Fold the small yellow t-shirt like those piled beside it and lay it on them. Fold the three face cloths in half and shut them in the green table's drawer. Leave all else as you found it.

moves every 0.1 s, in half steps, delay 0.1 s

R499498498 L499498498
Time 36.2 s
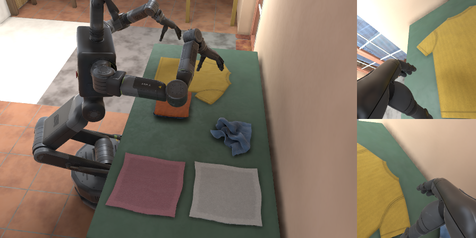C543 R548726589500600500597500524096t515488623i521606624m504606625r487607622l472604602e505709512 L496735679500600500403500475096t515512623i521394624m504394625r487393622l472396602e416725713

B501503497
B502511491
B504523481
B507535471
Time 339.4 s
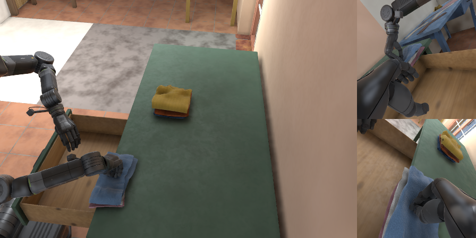C543 R438760442500600499529501596000t513549621i521547624m503549625r488547622l472549610e361715392 L387757478517592464437538568060t515491625i521416626m504416626r488416622l472414609e333723584

R490498500 L529488484486474488500
R492500500 L529492484487474485500
R492500498502500500500 L529494482488474481500e477566461
R492500498 L529494482488472481500e473570452
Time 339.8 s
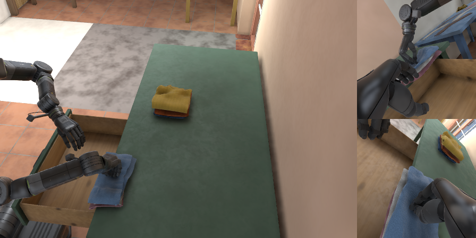C543 R436760443500600499529501596000t513549621i521547624m503549625r488547622l472549610e361716391 L393755475530587460430549553060t515491625i521416626m504416626r488415622l472414609e330732580

R494498499 L530492480490474481500
L530492480490474481500
L530494480490474481500
L529494482488472481500
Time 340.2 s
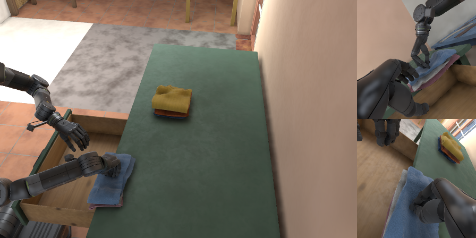C543 R436760443500600500529500596000t513549621i521547624m503549625r488547622l472549610e360717390 L401754471550577461429562534060t515491625i521416626m504416626r488415622l472414609e323749566

L529494482490472481500
L530494480490472481500
L530494480490474481500
L527496482490476483500
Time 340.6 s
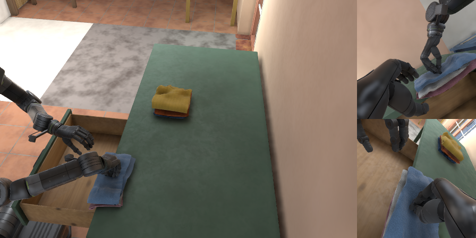C543 R436760443500600500529500596000t513549621i521547624m503549625r488547622l472549610e360717390 L407753468564569466433572517060t515491625i521416626m504416626r488415622l472414609e317759553

L517496488493484488500
hold
hold
hold
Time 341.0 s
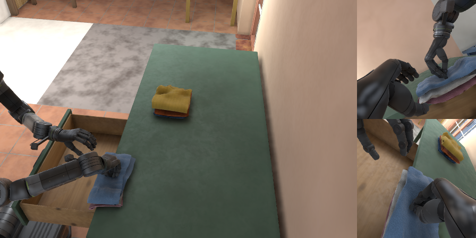C543 R436760443500600500529500596000t513549621i521547624m503549625r488547622l472549610e360717390 L411752467572563470436577508060t515491625i521416626m504416626r488415622l472414609e311765540

hold
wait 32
L509500496t500504500i500496500m500496500r500496500l501498501
L520500493500500498500t500510500i500490500m500490500r500490500l500491498
L527500490t500515500i500485500m500485500r500486500l500487496
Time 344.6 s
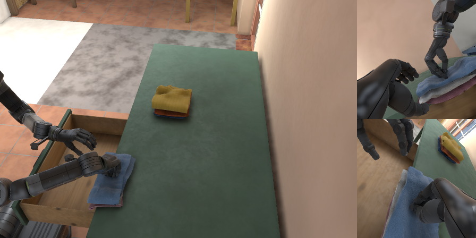C543 R436760443500600500529500596000t513549621i521547624m503549625r488547622l472549610e360717390 L412753466572563470436577508064t515493625i521414626m504414626r488413622l473412609e313765539

L527502490501500496500t500514499m500486499r500486500l499488495
L527502490i500493500
L525502492i500497499e519498488
L527500492499500498500m500499500e521498489
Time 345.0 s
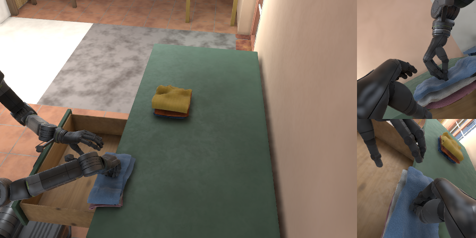C543 R436760443500600500529500596000t513549621i521547624m503549625r488547622l472549610e360717390 L418753464573561470438578508094t515508624i521399626m504398625r488398622l472399604e317765536

L525504492e518500486
L521512491499500496500i500497499e509502482
L516520492
L514526493
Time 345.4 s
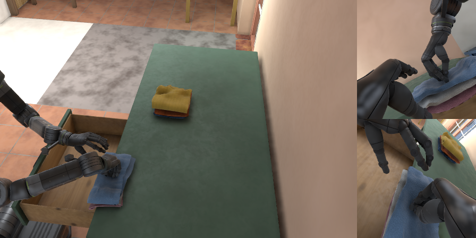C543 R436760443500600500529500596000t513549621i521547624m503549625r488547622l472549610e360717390 L423755463574560470439579508093t515508624i521402627m504398625r488398622l472398604e319765534

L512528495500498498500e499502485
L512526493e506500493
L512526493500500498500e513498499
L512526493499502498500e516496502
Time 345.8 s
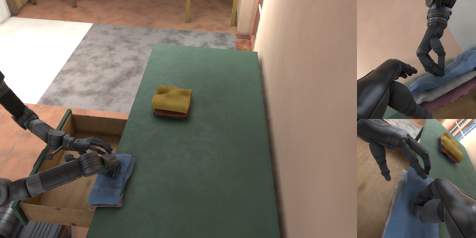C543 R436760443500600500529500596000t513549621i521547624m503549625r488547622l472549610e360717390 L426761461575559470440580508094t515509624i521401626m504398625r488398622l472398604e319765531

L514524495499500496500e517494504
L520514495e528492505
L526506496e531492499
L530500495
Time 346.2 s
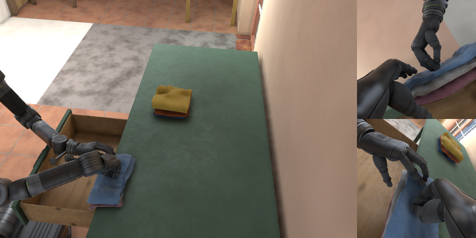C543 R436760443500600500529500596000t513549621i521547624m503549625r488547622l472549610e360717390 L429765460576557470442581507094t515509624i521401626m504398625r488398622l472398604e323764532

L530500495
L530500497
L528500496
L517498498
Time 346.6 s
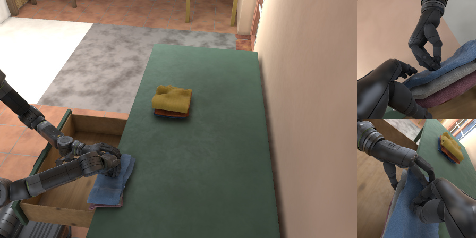C543 R436760443500600500529500596000t513549621i521547624m503549625r488547622l472549610e360717390 L436766459576557470442581507094t515509624i521401626m504398625r488398622l472398604e328763529

L506498499
hold
hold
hold
hold
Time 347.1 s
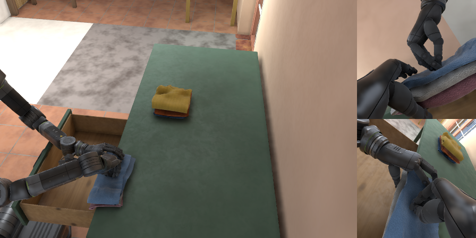C543 R436760443500600500529500596000t513549621i521547624m503549625r488547622l472549610e360717390 L438766459576557470442581507094t515509624i521401626m504398625r488398622l472398604e329762528

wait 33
L498496500t500499500i500496499m500501500
L498492500t500494500i500501499m500505500r500504500l501504502
L498486500501500502500t500494500i500506499
L498484500t500494500i500503499m500505500
L498482500500500502500t500496500i500503499m500505500r500504500l500504502
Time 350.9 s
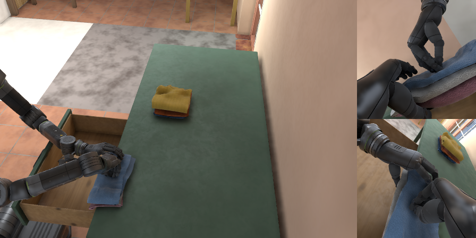C543 R436760443500600500529500596000t513549621i521547624m503549625r488547622l472549610e360717390 L438765459576558470441580508084t515503624i521405626m504402625r488401622l472402605e330762529

L498484501500500502500t500494500i500501500m500502500r500508500l500506503
L498482501t500488501i500506501m500503500r500508500l500506503
L498482501500500502500t499500500i500501500m500501500r500501500l500501500
L498482500500502502500l500498499
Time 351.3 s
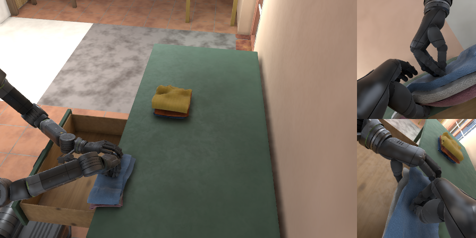C543 R436760443500600500529500596000t513549621i521547624m503549625r488547622l472549610e360717390 L438762459575559470440580507072t515495625i521408626m504406625r488409622l473409608e332761531

L498482500501502502500t499506500
L498486500501500502500
L498490500t500501500
Lt500499500
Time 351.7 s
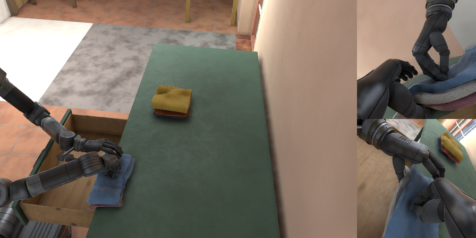C543 R436760443500600500529500596000t513549621i521547624m503549625r488547622l472549610e360717390 L438759459574560470439579508079t515501625i521406625m504406625r488406622l473408608e334760533

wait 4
L498496501
hold
hold
hold
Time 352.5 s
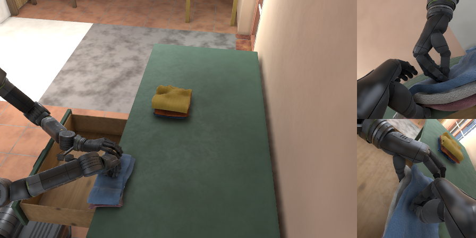C543 R436760443500600500529500596000t513549621i521547624m503549625r488547622l472549610e360717390 L438759459574560470439579508078t515500624i521406625m504406625r488406622l473408608e334760533

hold
Lt501499500
hold
hold
hold
hold
hold
hold
hold
Lt499500500
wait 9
Lt500501499
hold
hold
hold
Lt500499501
hold
hold
hold
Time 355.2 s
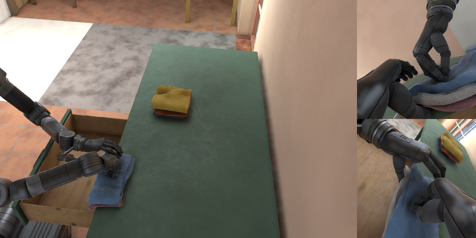C543 R436760443500600500529500596000t513549621i521547624m503549625r488547622l472549610e360717390 L438759459574560470439579508079t515500624i521406625m504406625r488406622l473407608e334760533

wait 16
Lt500496500i500506500m500505500r500503500l500505501
L498496500r500504500l500506501
Lt500496500i500507500m500505500l500505501
Lt500496500i500506500m500505500r500504500
L498496501t500496500i500506500m500505500r500504500l499498499
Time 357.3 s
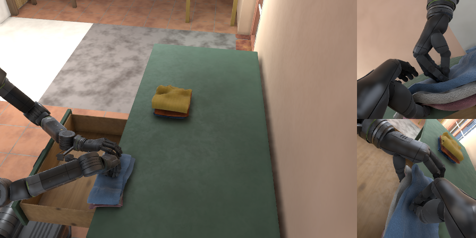C543 R436760443500600500529500596000t513549621i521547624m503549625r488547622l472549610e360717390 L438759459574560470439579508069t515496624i521413625m504412625r488410622l474417611e334760533

L496496501t500495500i500506500m500505500r500504500l499497498
Lt500495500i500506500m500505500r500504500l499497498
Lt500495500i500505500m500505500r500504500l499497498
L498498500498500500500t500495500i500505500m500505500r500505500l499492498
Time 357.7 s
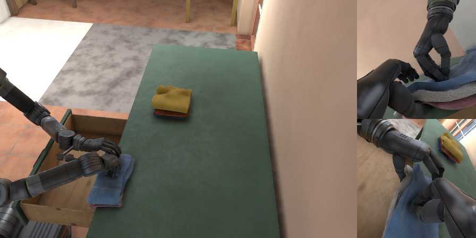C543 R436760443500600500529500596000t513549621i521547624m503549625r488547622l472549610e360717390 L438758459574560470439579508059t515492624i521420625m504417625r488414622l474418611e334760533

L496500499t500495500i500505500m500505500r500505500
L494502501t499495500m500505500r500505500
L494504501t499495500i500504500m500505500r500505500
L496504501t500495500i500504500m500505500r500505500
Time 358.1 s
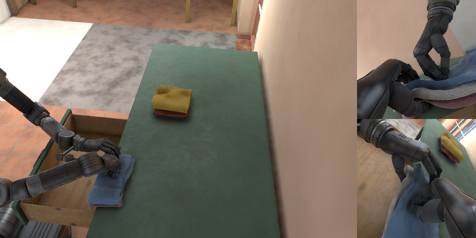C543 R436760443500600500529500596000t513549621i521547624m503549625r488547622l472549610e360717390 L437759459574560469439579507047t515487625i521426625m504423625r488420622l473410609e333760533

L496504501t500495500i500504500m500505500r500506500
L496502501t500496500i500504500m500505500r500506500
L494502499t500496500i500504500m500505500r500506500
L496502499t500495500i500504500m500505500r500506500
